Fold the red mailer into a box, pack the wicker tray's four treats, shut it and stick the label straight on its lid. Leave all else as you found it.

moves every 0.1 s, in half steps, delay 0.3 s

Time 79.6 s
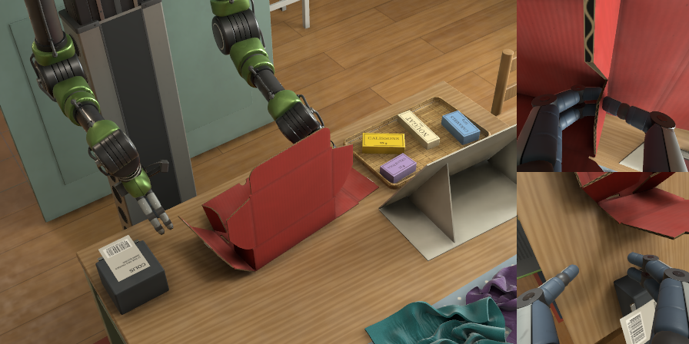C543 R421802542537590476534463413069t500456643i512543645m488542644e363745612 L513813565494596474579520558000t500506627i512492630m488493629e469742644

R534494512469474492500
R534492523471480491500t500495500i500504500m500505500
R533492525482498491500
R536496523492516492500t500494500i500506500m500506500 Lt500493499i500517484
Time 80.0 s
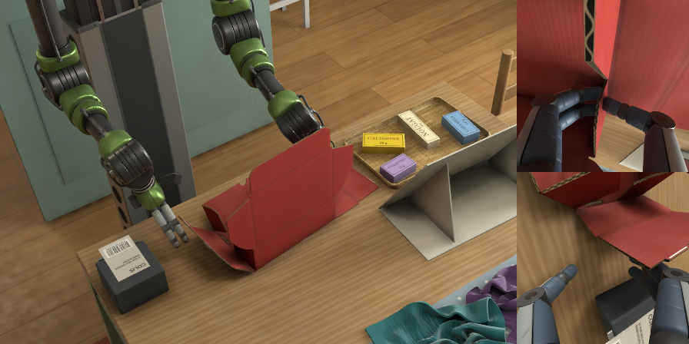C543 R430805534540587471537456418074t500454645i512545647m488545646e367745605 L513813565494597475578520559000t500506627i512492630m488493629e469742644

R541498526498528491500i500504500
R544500529500532490500t500495500i500506500m500505500
R546500532503532488500i500505500
R540500530503532488500t500495500i500507499m500505500
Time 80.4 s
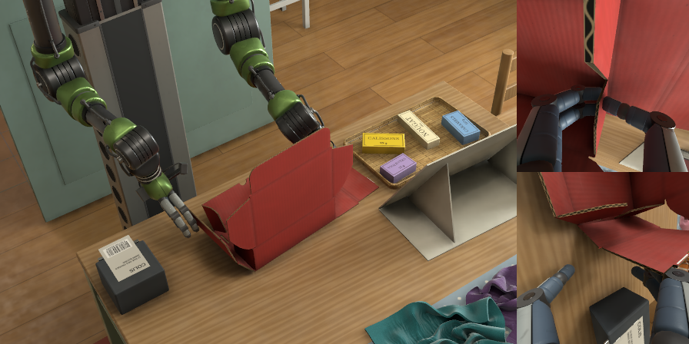C543 R434803538546581464539445427082t500450645i512548647m488549646e363745610 L513813565494596474579520558000t500506627i512492630m488493629e469742644

R533500527503532488500i500506499
R522500518500530490500i500504500
R514500510500522492500
R507500504499514496500t500503501i500496501m500497501
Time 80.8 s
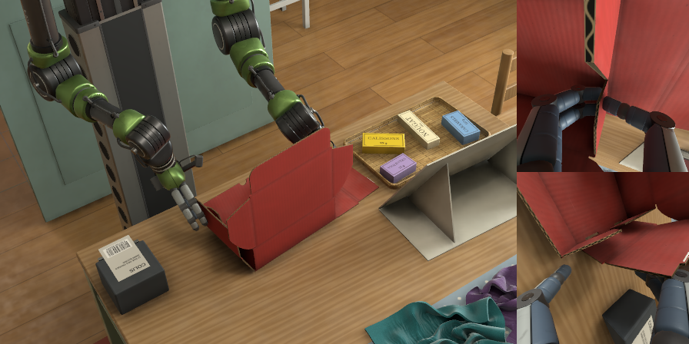C543 R442802544543578454520443420094t500444645i512556647m488555646e360744611 L513813565494596474579520559000t500506627i512492630m488493629e469742644

R506498499499506498500t500511501i500489501m500491501
R509494496496500499500t500521500i500482501m500484501
R512492495t500532497i500474500m500476499
R512492493496498499500t500534494i500472498m500474498
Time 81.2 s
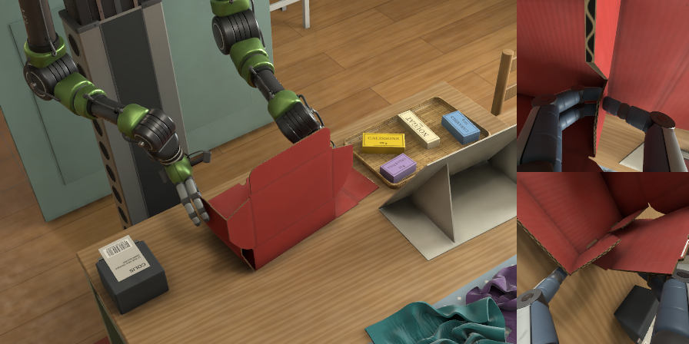C543 R445801546539576448505442418099t500442645i512559646m488557646e358744611 L513813565494596474579520559000t500506627i512492630m488493629e469742644

R512492493496498499500t500517497i500484499m500486499 Lt500494500i500517483
R514494495494492501500t500498500i500499500m500501500
R516494500487480503500t500482503i500513501m500513501
R520496503483470504500t500484502i500513501m500512500
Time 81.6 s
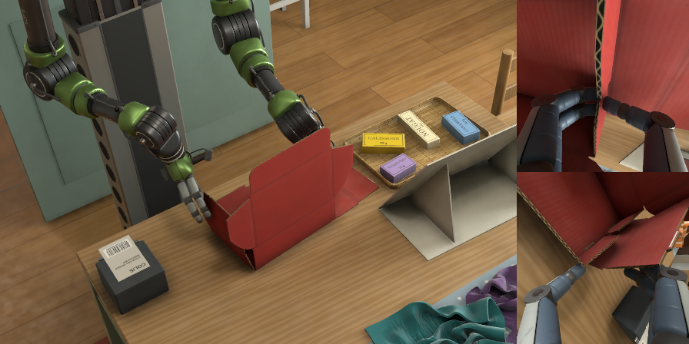C543 R446799546540575447504441420047t500472644i512537647m488534646e358744611 L513813565494596474579520559000t500506627i512492630m488493629e469742644

R519498505481464504500i500509500
R521502505481462504500t500491500i500500499
R521506505482462506500t500495500i500496499m500499500
R526510502484460506500
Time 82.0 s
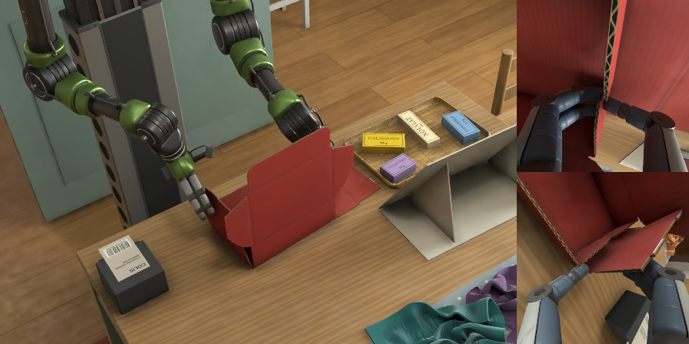C543 R448797545544572446512436424053t500469644i512541648m488538647e357744611 L513813565494596474579520559000t500506627i512493630m488493629e469742644

R527514500487460509500t500498500i500496499m500498500
R530516497489458510500t500499499i500495499m500498499
R530518495489458512500i500495499m500497499
R531520493489458512500t500500499i500494499m500497499
